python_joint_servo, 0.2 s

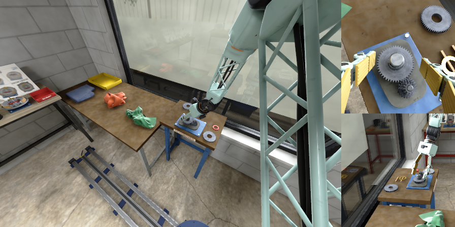R joints -31 41 121 130 17 26, 684 477 922, 29 43 -85, 84 -54 1, 105. Torso joints 161. Camera 49 255 1594, 61 39 -69, 54 -84 0
arm.servo_j([-0.533, 0.724, 2.114, 2.261, 0.303, 0.449])
arm.gripper.move(0.105)
torso.move(0.161)

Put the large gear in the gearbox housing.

arm.servo_j([-0.483, 0.692, 2.168, 2.227, 0.323, 0.445])
arm.gripper.move(0.113)
